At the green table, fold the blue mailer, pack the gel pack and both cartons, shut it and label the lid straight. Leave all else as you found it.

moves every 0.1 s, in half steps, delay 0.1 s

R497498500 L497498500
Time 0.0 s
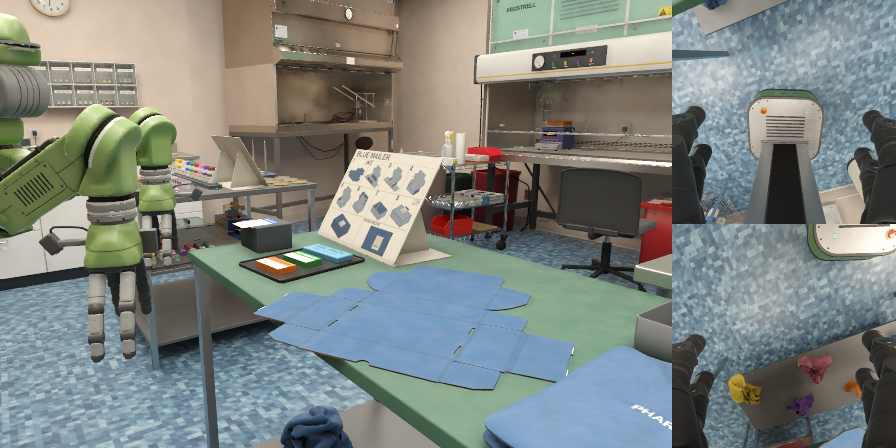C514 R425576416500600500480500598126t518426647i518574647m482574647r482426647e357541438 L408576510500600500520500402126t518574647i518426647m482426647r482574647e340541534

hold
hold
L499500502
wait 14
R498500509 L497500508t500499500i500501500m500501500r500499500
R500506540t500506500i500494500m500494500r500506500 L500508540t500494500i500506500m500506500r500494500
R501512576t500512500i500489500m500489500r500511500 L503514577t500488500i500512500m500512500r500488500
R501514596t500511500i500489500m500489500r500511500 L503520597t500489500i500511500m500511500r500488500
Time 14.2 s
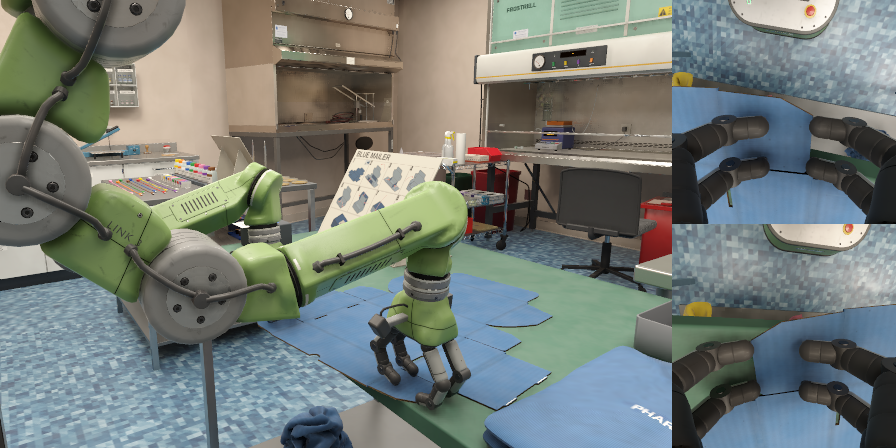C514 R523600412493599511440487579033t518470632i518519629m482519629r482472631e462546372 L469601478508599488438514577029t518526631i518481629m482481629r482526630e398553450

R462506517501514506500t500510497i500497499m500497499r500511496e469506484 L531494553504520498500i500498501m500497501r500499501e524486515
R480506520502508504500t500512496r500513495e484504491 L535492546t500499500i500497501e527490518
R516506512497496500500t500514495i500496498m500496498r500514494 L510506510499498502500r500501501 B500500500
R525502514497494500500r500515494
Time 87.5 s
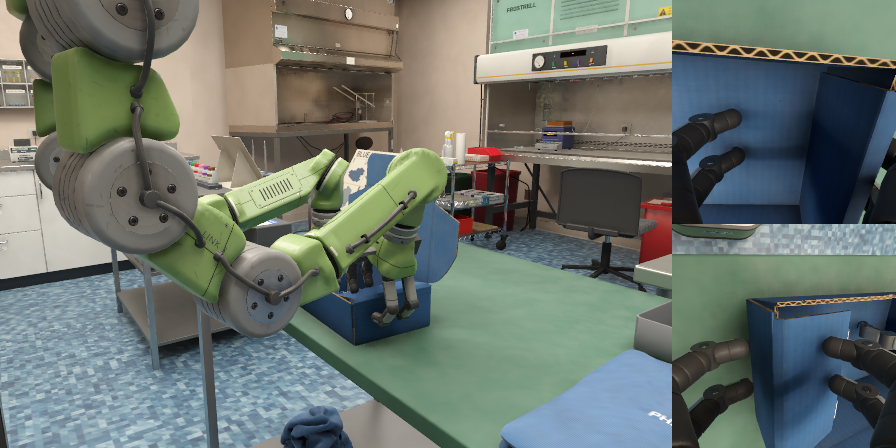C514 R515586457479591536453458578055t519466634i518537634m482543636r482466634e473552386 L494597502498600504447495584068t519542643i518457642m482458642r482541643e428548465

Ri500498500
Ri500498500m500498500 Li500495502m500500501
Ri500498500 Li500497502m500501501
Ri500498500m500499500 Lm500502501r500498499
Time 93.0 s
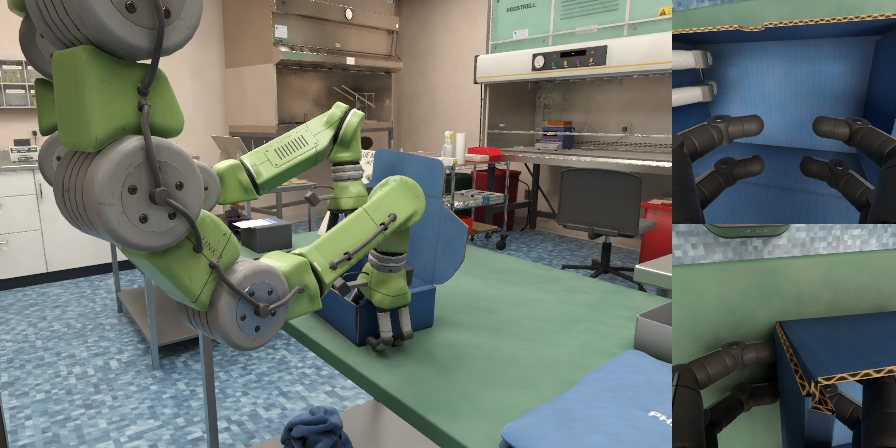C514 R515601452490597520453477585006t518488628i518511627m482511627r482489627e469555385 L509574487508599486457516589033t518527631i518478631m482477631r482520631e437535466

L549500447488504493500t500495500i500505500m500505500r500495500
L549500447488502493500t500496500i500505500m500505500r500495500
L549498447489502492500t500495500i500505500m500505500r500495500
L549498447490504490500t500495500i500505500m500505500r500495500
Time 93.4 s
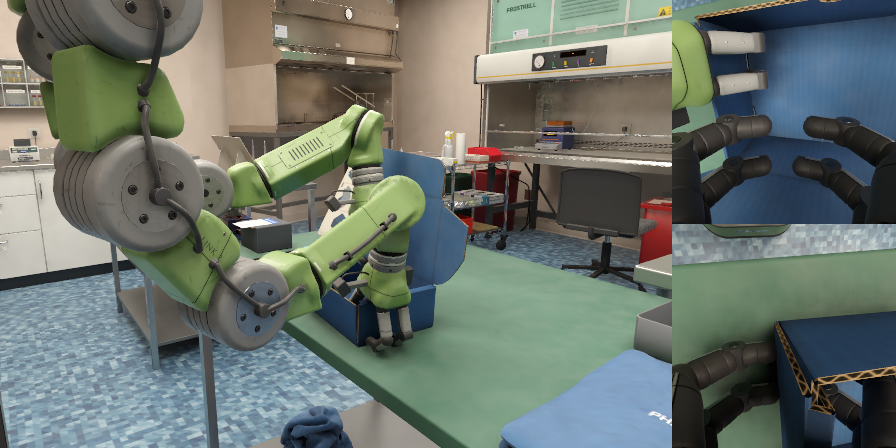C514 R515601452490597520453477585006t518488628i518511627m482511627r482489627e469555385 L520574475512597478460525588021t518521631i518484631m482483631r482514631e443536465

L549500447489504492500t500495500i500505500m500505500r500495500
L548502446489504492500t500495500i500505500m500505500r500495500
Rr500505499 L538514456492502494500t500495500i500505500m500505500r500495500
L524532475495500496500t500495500i500505500m500505500r500495500
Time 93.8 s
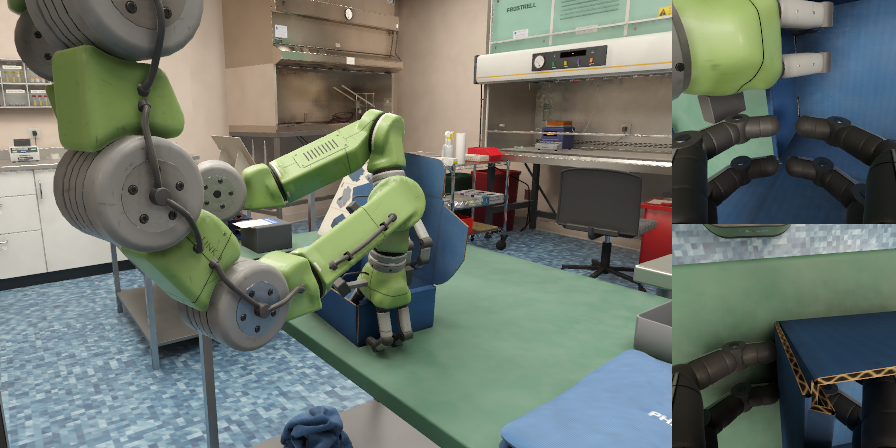C514 R515601452490597520453477585006t518488628i518511627m482511627r482489627e469555385 L529574465516594471463533587010t518515631i518489631m482489631r482509631e449536463

L510534487497500498500t500495500i500505500m500505500r500497500
Lt500495500
L498504499t500495499
L499500502t500499499i500503499m500503498r500497498
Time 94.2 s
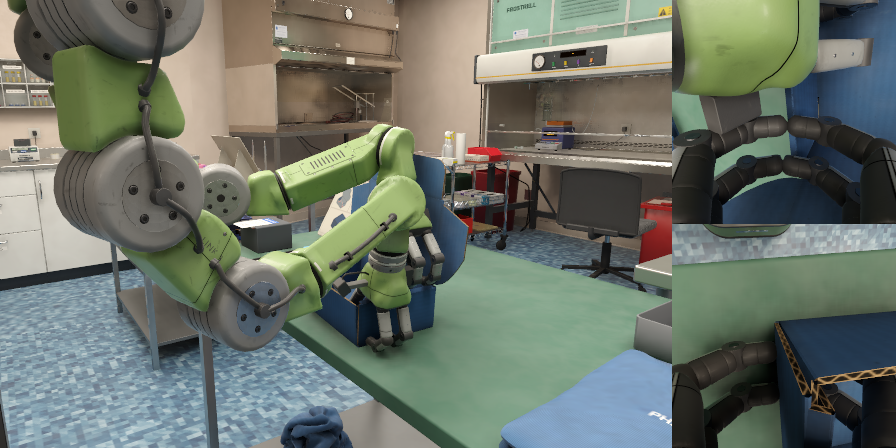C514 R515601452490597520453477585006t518488628i518511627m482511627r482489627e469555385 L534580460517593467465537586000t518509631i518494631m482493632r482506631e450538462

Lt500498498i500505497m500506497r500495497
hold
L498498499
L497496498
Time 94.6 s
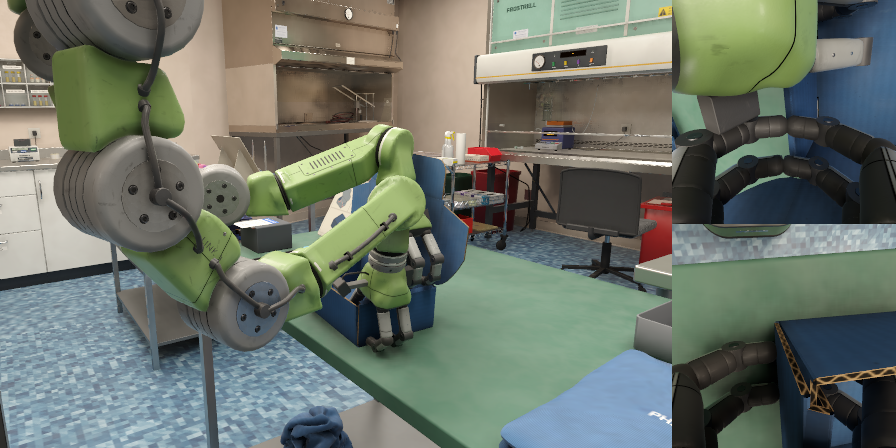C514 R515601452490597520453477585006t518488628i518511627m482511627r482489627e469555385 L534580460518593467465537586000t518508631i518496631m482494631r482506631e450538462

L495496496
Lm500504497
hold
Li500503498r500496497
hold
L500502497t500498499m500504498
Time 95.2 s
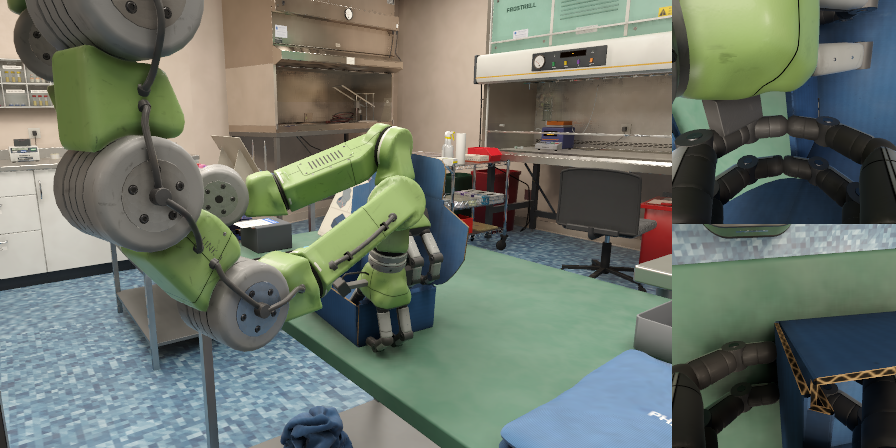C514 R515601452490597520453477585006t518488628i518511627m482511627r482489627e469555385 L534579460518593467465537586000t518508631i518496631m482494631r482506631e449538462

L504508495500502500500
L505514494t500499499m500503498r500497498
L501518498
L496522502t500495497i500509494m500509494r500491495
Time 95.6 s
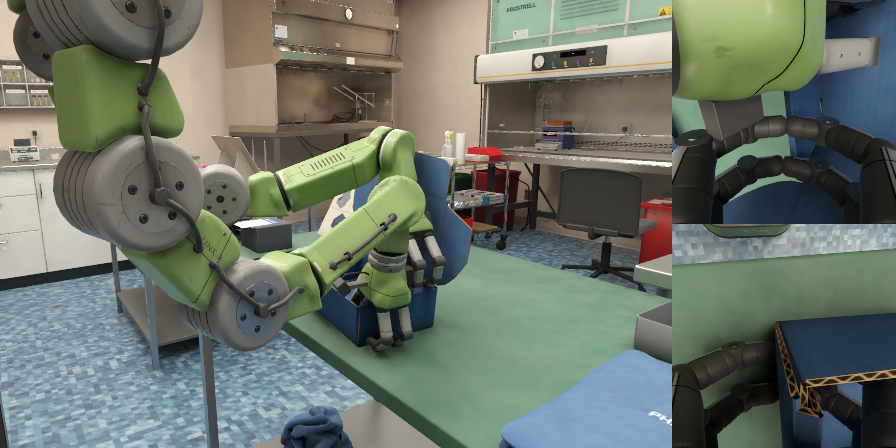C514 R515601452490597521453477585006t518488628i518510627m482511627r482489627e469555385 L535581459518593467466537586000t518507630i518495631m482493631r482505630e450538462

L492526507t500490494i500517488m500518488r500484490
L490532507t500488492i500521484m500523483r500480486
L491542506t500489493i500520486m500521486r500482488
Rt500501499 L492546504t500492496i500517491m500517491r500485492
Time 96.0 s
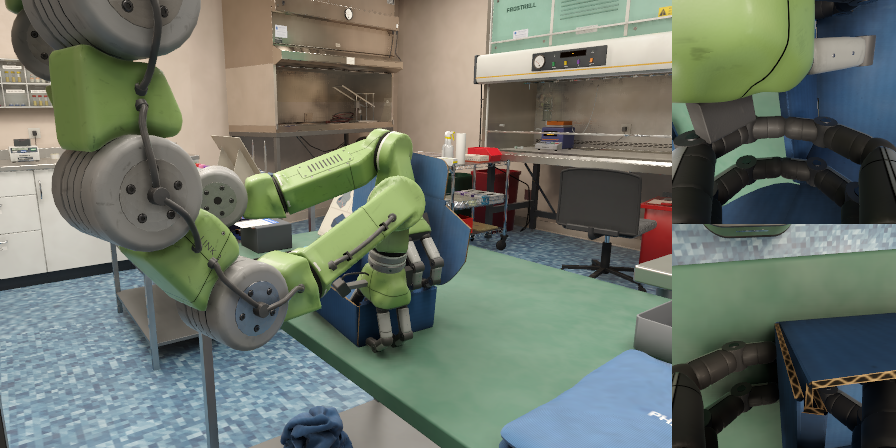C514 R515601452490597520453477585006t518488628i518511627m482511628r482489628e469555385 L534582460519593468466537586000t518506628i518495629m482493629r482504628e449539462

L493544502t500495498i500513494m500514494r500489495
Rt500501500m499493495 Lt500496499i500511496m500512496r500491497
Li500512495m500513495r500490496
Lt500495498m500514494r500490495
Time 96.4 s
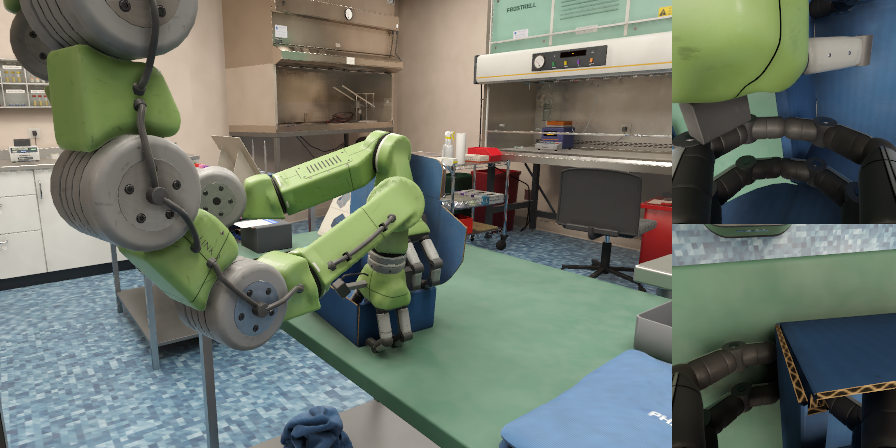C514 R515601452490597520453477586006t518489628i518511628m482511628r482489627e469555385 L534582460519593468466537586000t518505628i518495629m482493629r482503628e449539462

Ri500496498m500495497r500503499 L494542501i500513494m500515494r500489495
R500502500t500500499i500499500m500499500r500501500 L493544502t500494497i500514493m500516493r500488494
R500500500t500499500i500501500m500501500r500499500 L491548506i500515493
R500498500t500498500i500502500m500502500r500498500 L491550506t500493497m500517492r500487493
R503496500t500497500i500502499m500502499r500497500 L492552504i500516492m500518492r500486493
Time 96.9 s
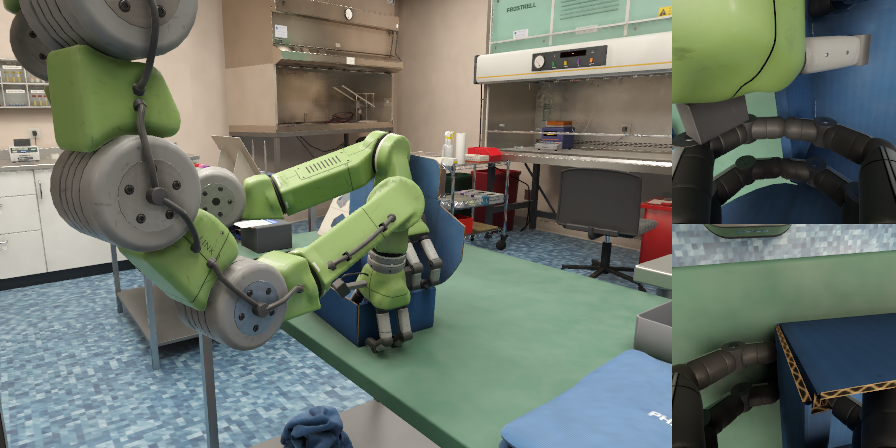C514 R514601452490597520453477585008t518488628i518512629m482512629r482489628e469555385 L534582461520593468466537586000t518505627i518494628m482493629r482503628e449539463

Rt500497500i500502499m500502499r500497500 Lt500492497i500517492m500518491r500485492
R506498502t500494501i500506501m500506501r500494501 Lt500492496i500518491m500519490
R505498504t500494502i500507502m500506502r500494502 Lm500520490r500484491
R505498504r500495502 Lt500491496i500519490
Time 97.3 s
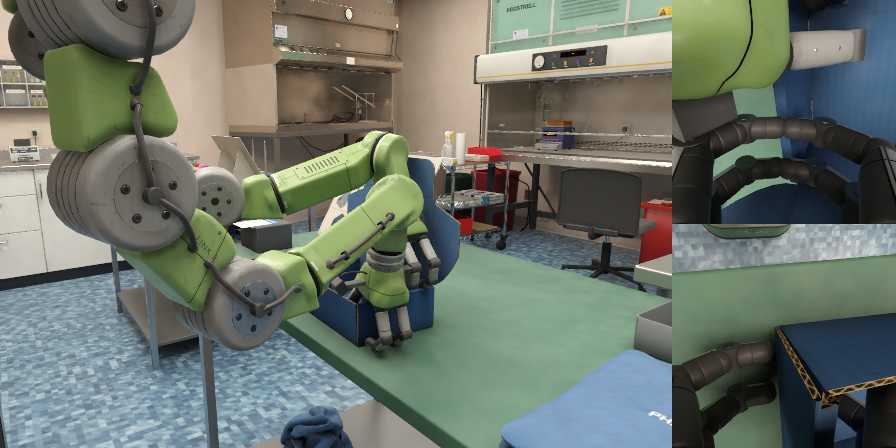C514 R514600452490597521453477585013t518485628i518514628m482515628r482486628e469555385 L533582461520593468466537586000t518505627i518494628m482492629r482503628e449539463

Rm500503501r500497502 Lt500491495i500520489m500521489r500483490
Rt500499501 Lt500490495m500522488r500482489
Rr500499501 Li500521488
Lt500489494i500522487m500523487r500481488
Ri500501501r500499500
hold
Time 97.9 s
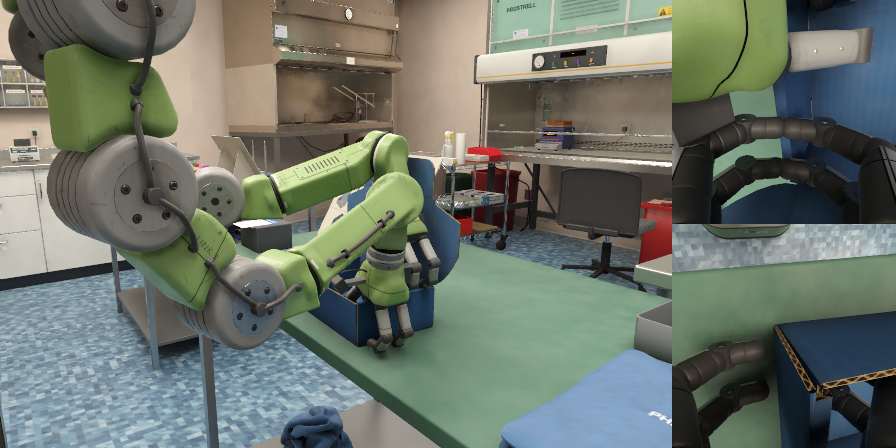C514 R514599452490597521453477585026t518479631i518521631m482521630r482479630e469555385 L533582461520593468466537586000t518505627i518494628m482492628r482503628e449539463

R506504502
R510506503
hold
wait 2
L496536495t500490495i500521488m500522488r500482489
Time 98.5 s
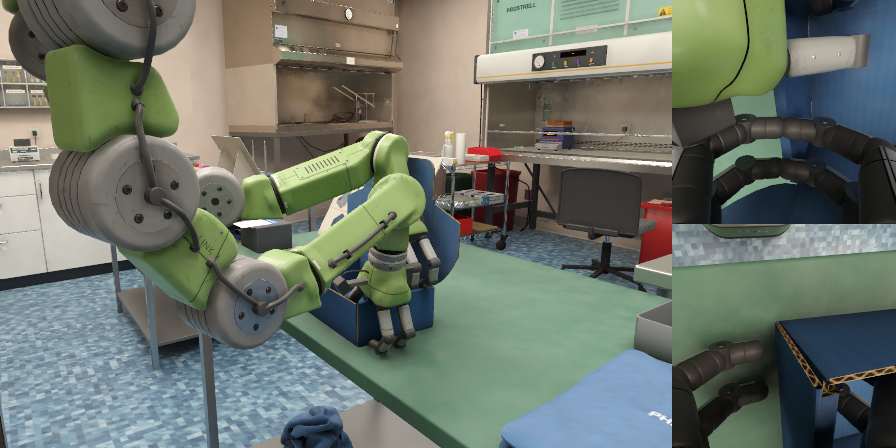C514 R515600452490597521453477585026t518479631i518521631m482521630r482479630e470555385 L533582461520593468466537586000t518505627i518494628m482492628r482503628e449539463

Rt500503500i500497500m500497500r500503500 L498522493499498504500t500491496i500519490m500520490r500484491
R503502502491500496500t500505500i500495500m500495500r500505500 L500508490t500492496i500517491m500519491r500485492
R502500501482500491500t500505500i500495500 L500490490t500493496i500516491m500518491r500486492
R500498500478498489500t500504500i500495500m500495500r500505500 L493464500500500503500t500499498i500507495m500509495r500494495
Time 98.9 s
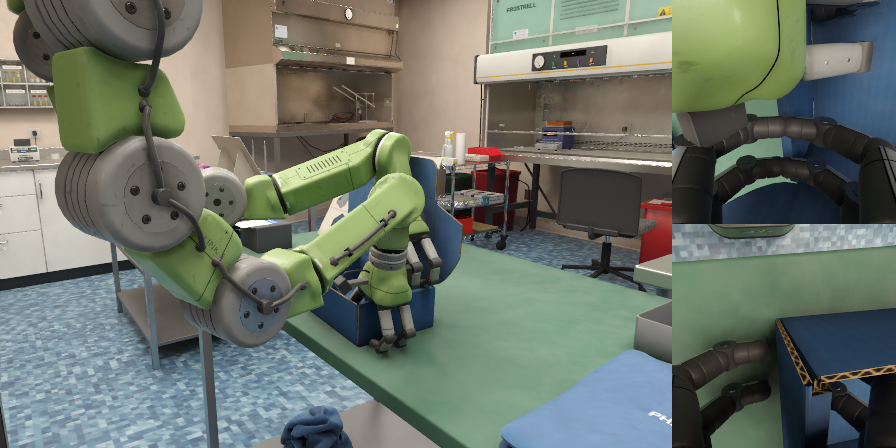C514 R516600453492598516453482586019t518483631i518518631m482517630r482482630e470555386 L534582461518593468465537586000t518506629i518495630m482493630r482504629e449539462

R498498499478498486500i500495500m500495500r500505500 L480442513503498502500t500511501i500490500m500492499r500511500
R497496498478500486500t500503500i500495500m500495500r500505500 L454452541508496506500t500520503i500480501m500480500r500522501
R496498499480500487500t500503500i500495500m500495500r500505500 L432476564513496510500t500518503i500479502m500479501
R499498502488500493500t500504500i500495500m500495500r500505500 L424490578516496512500t500512502i500484501r500515501
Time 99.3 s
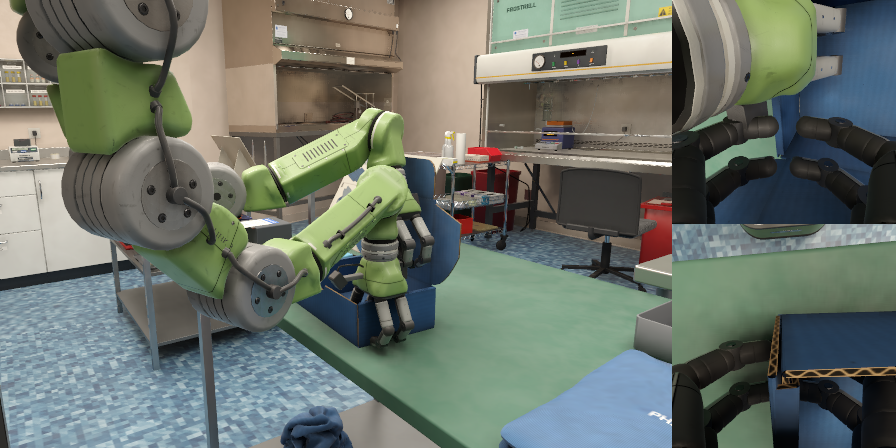C514 R516600452500600500452500588010t518486631i518512631m482512631r482488631e470553391 L528573466516595472462532587020t518520631i518484630m482483630r482517630e448537463

Rt500504500i500497500m500499500r500500499 L425494581516494512500
R510500503498496499500t500500499i500497498m500498498r500503498 L426496579518494513500
R519500504500494500500t500503497i500493495m500493496r500508496 L424496578518496513500
R524500505500492500500t500506495i500488492m500488493r500512493e511498508 L424494578518496513500t500500499e461472506
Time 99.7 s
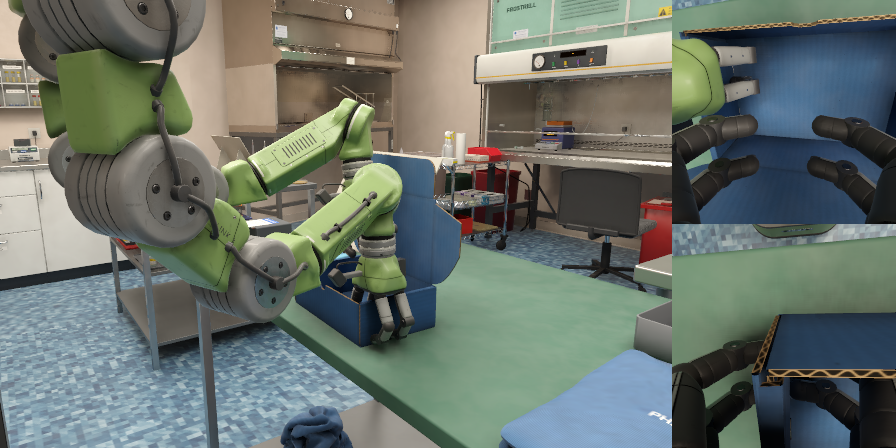C514 R518600453503600496450505587006t518488631i518510631m482511631r482488631e471551393 L512572484510598484456518588040t518528632i518472631m482472631r482527631e440536466

R521500506500492500500i500491495m500490495r500510495e508502506 L424494578518494513500e461464506
R512498504t500501500i500497499m500497499r500503499e508502509 L421494579519494512500t500500499e464472505
R504496501t500499501i500501501m500501500r500499500 L427494575517496510500
R500476500502500501500t500498501i500502501m500502500r500498500 L453496547511498508500
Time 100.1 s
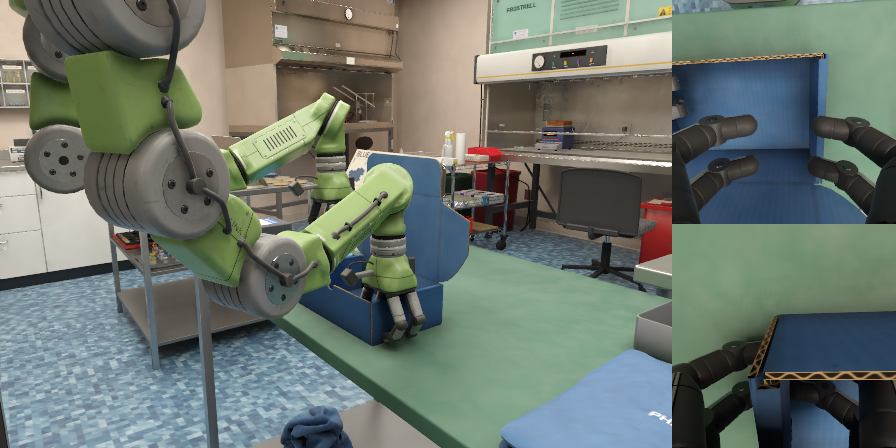C514 R521600454502600496447505584006t518488631i518510631m482510630r482489631e474551395 L496570501503600497452504588040t518528631i518472631m482472631r482528631e431530467

R497454500503500502500t500497500i500503500m500503500r500497500
R498440499503500502500t500497500i500503500m500503500r500497500
R498432499m500502500r500498500 L498500499
R501422498498500499500t500494500i500508500m500507500r500494500
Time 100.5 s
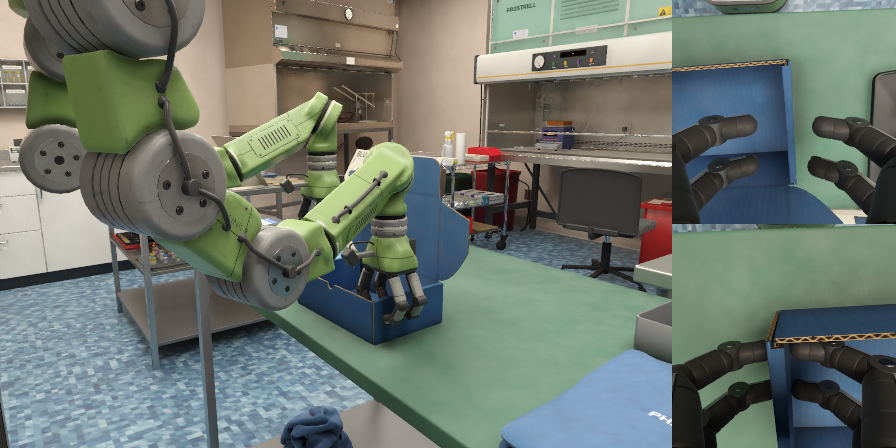C514 R521590454501600498446502584012t518485631i518513631m482514631r482485631e475549396 L493570505500600500452500588040t518528631i518472631m482472631r482528631e429529467

R508420499497500498500t500489500i500513500m500512500r500489500
R534434491497500498500t500489501i500513500m500513500r500488500
R555454483
R542476487
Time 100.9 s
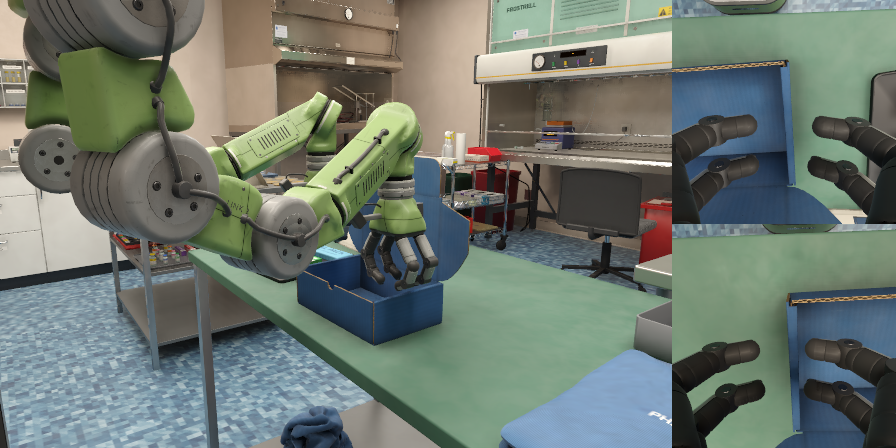C514 R526575453503600497447504584036t518474632i518525631m482525631r482475631e478540399 L492570505500600500452500588040t518528631i518472631m482472631r482528631e429529467

R518492493t500499500
R501498496t500500499
Re495460494
Ri500500499e494460495 L497498498
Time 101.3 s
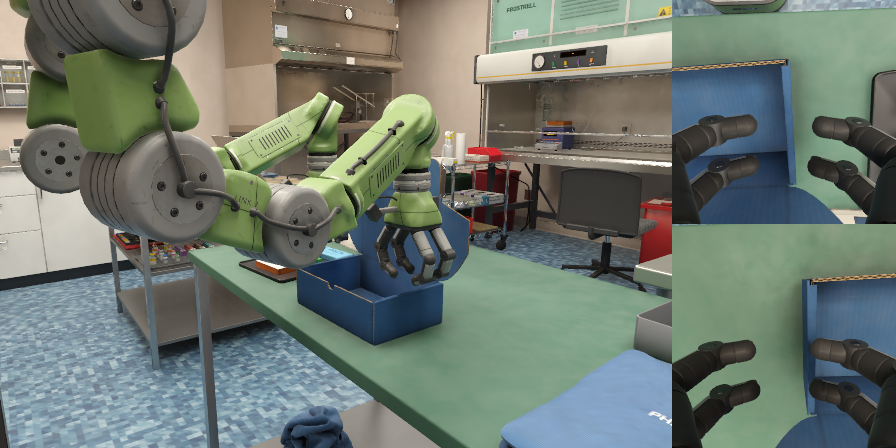C514 R530573452503600497446504584040t518472631i518528631m482528631r482472631e481537399 L493570505500600500452500588040t518528631i518472631m482472631r482528631e429529467

Re494460495
Re495460496
R498498499
R495496496 L500500497
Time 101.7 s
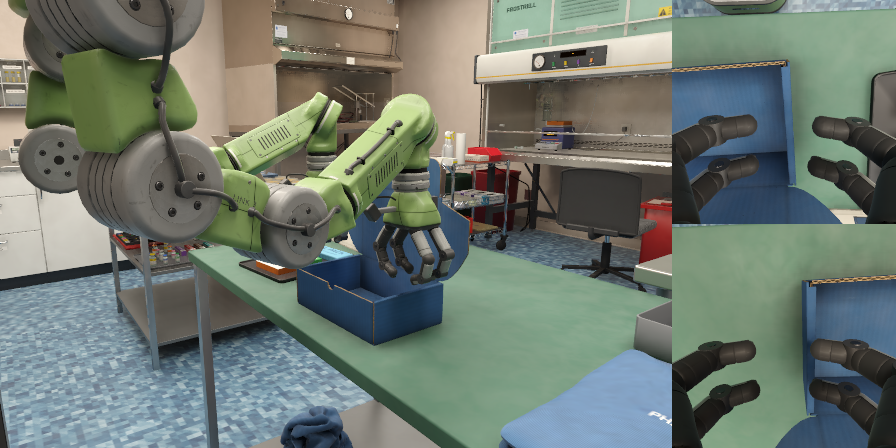C514 R530573452503600496446504584039t518472631i518527630m482528631r482472631e481537399 L492570505500600500452500588040t518528631i518472631m482472631r482528631e429529467

R494496495
R494498495
Re495460494
hold
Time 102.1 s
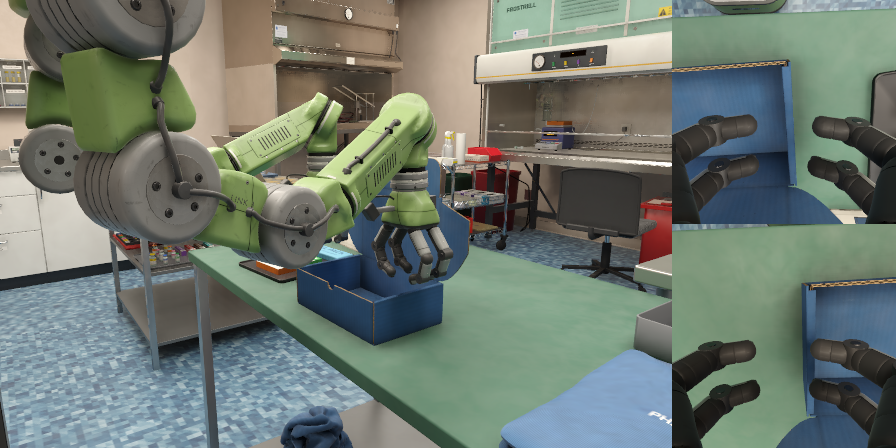C514 R529573451503600496447504584040t518472631i518528630m482528631r482472631e480537399 L492570505500600500452500588040t518528631i518472631m482472631r482528631e429529467

Re496460495
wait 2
B501504500
B505515500
B510530500
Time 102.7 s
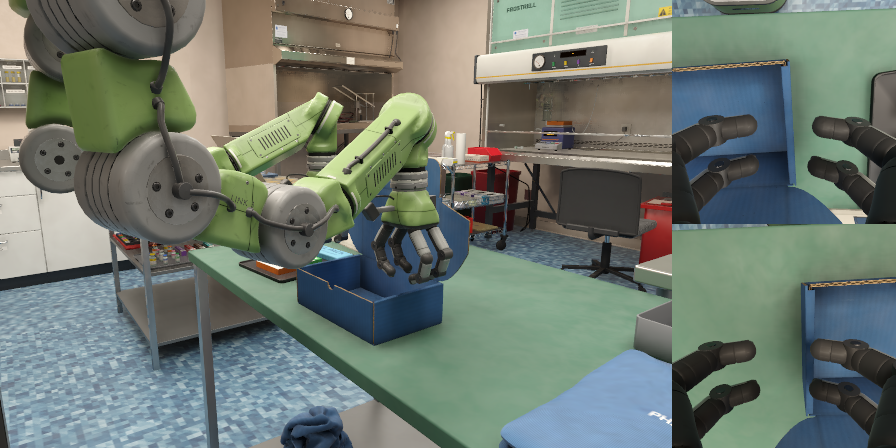C514 R529573452503600497446504584040t518472631i518528630m482528631r482472631e480537399 L492570506500600500452500588040t518528631i518472631m482472631r482528631e429529468

L497502508 B514542501
B515546501
B515544501
B512534501
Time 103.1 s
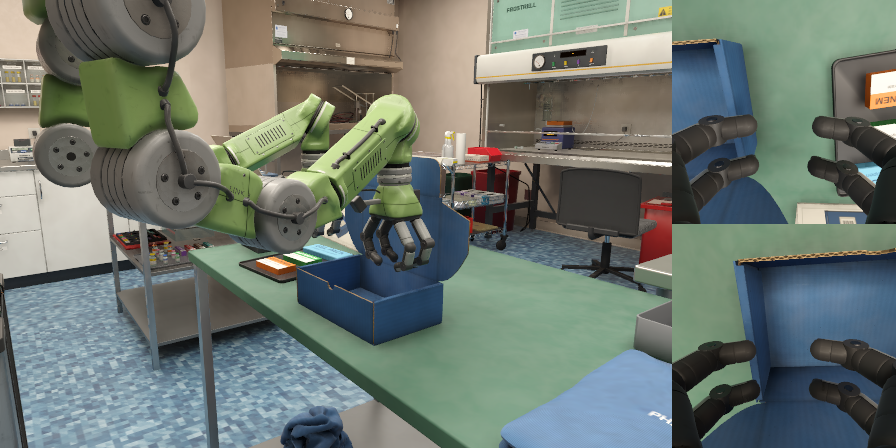C514 R525573471503600496446505584040t518472631i518528630m482528631r482472631e476537416 L488571525500600500451500587040t518528631i518472631m482472631r482528631e425530484

B506518501
hold
hold
hold
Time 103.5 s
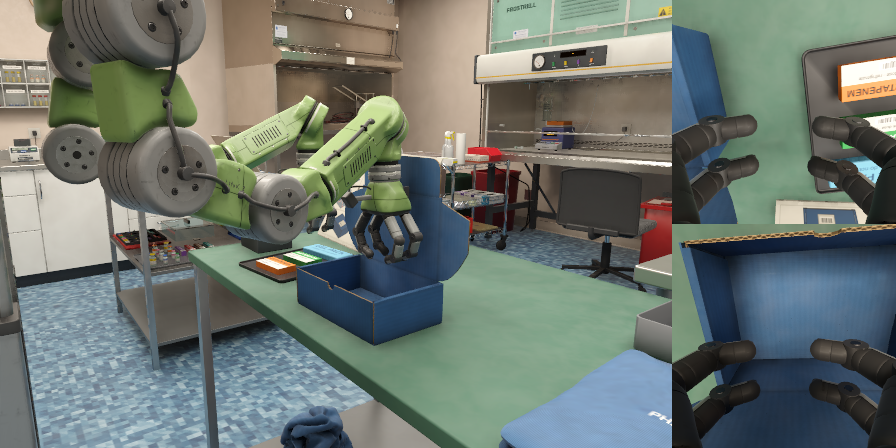C514 R523573478503600496446505584040t518472631i518528630m482528631r482472631e473537425 L486570532500600500451500587040t518528631i518472631m482472631r482528631e422529493

hold
R495500514497500500500
R496500512
hold
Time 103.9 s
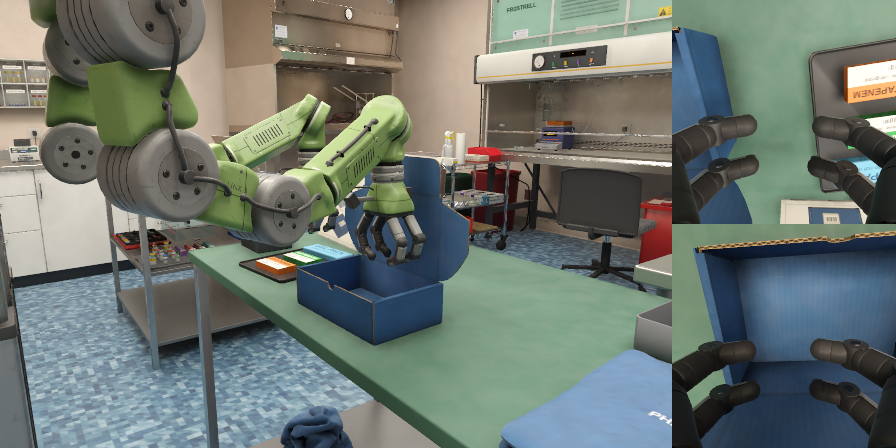C514 R523573477502600496446505584040t518472631i518528630m482528631r482472631e474537425 L486570531500600500451500587040t518528631i518472631m482472631r482528631e423529493

hold
hold
hold
hold
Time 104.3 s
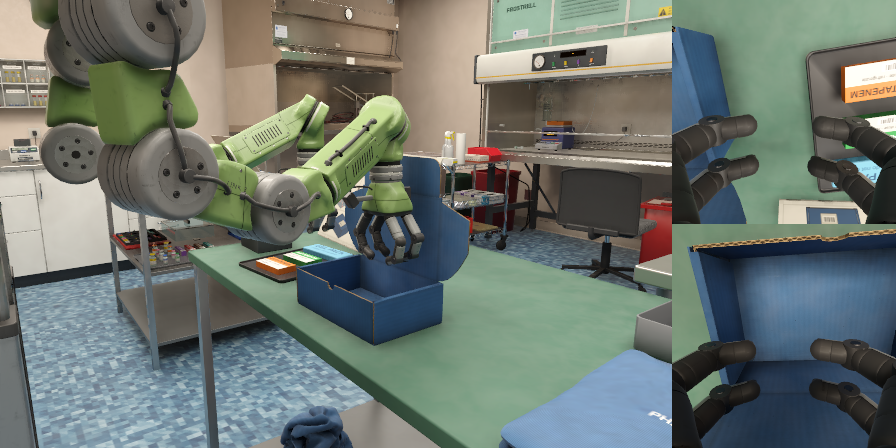C514 R523573477502600496446505584040t518472631i518528630m482528631r482472631e474537425 L486570531500600500451500587040t518528631i518472631m482472631r482528631e422529493

Lt500506506i500494506m500494506r500507506
Lt500518514i500479515m500479515r500521515
Lt500534516i500468516m500469516r500532516
Lt500537508i500466509m500466509r500534509
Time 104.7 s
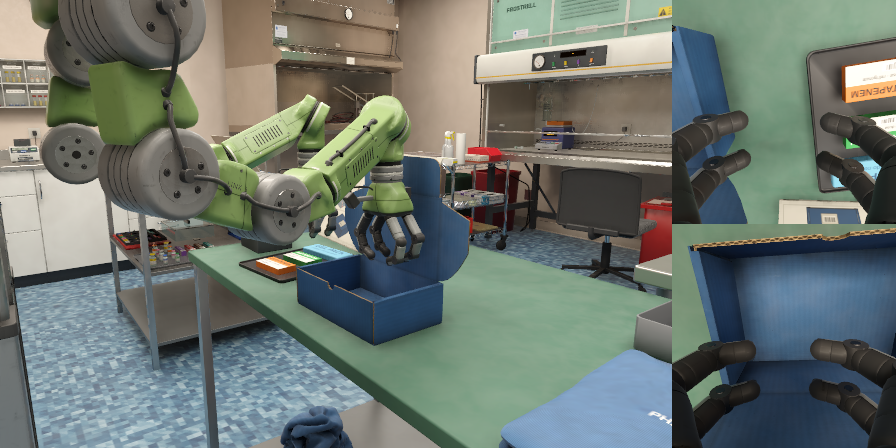C514 R523573478502600496446505584040t518472631i518528630m482528631r482472631e474537425 L486570531500600500451500587067t519541642i518458642m482458642r482542642e422529493

Lt500523501r500521502
Lt500512499i500486499m500486499r500514499
hold
hold
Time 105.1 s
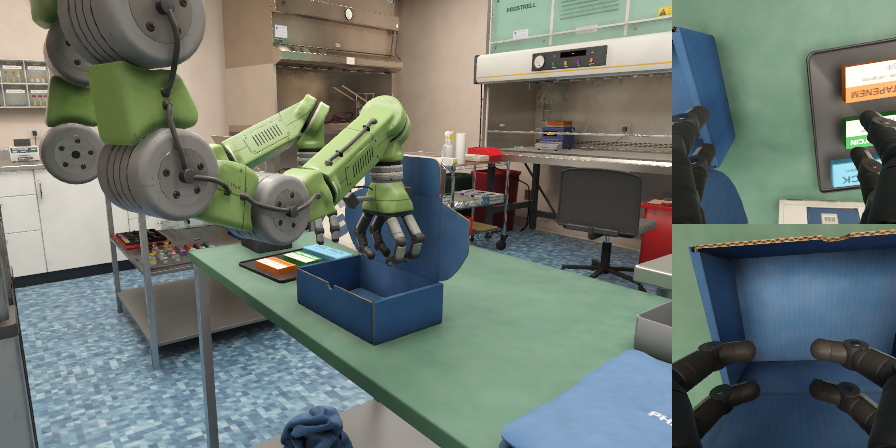C514 R523573477502600496446505584040t518472631i518528630m482528631r482472631e474537425 L486570531500600500451500587126t519573647i518428647m482428647r482572647e422529493

Ri500501501
Rt500494506i500507507m500506506r500494506
Rt500482514i500521515m500521515r500479515
Rt500466515i500531515m500531515r500468515
Rt500463509i500533509m500534509r500466509
